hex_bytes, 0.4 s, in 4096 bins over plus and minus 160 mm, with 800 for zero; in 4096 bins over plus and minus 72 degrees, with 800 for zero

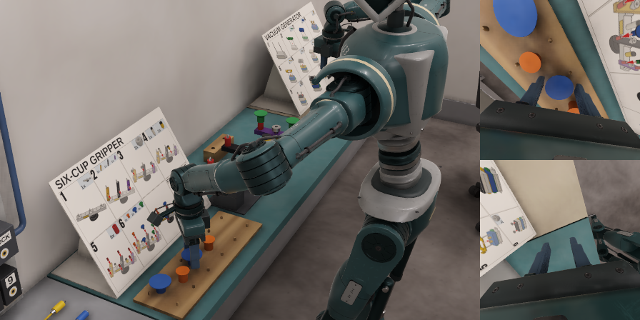R 288 855 2000, 1 100 0, 79 0 -61, 39. L -118 992 1255, 1 100 -1, -29 1 96, 59. Base. Camera 1027, 0 50 86, 100 0 0

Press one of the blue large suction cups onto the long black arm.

800800800800800800A5D800800800800800800A6E800800800
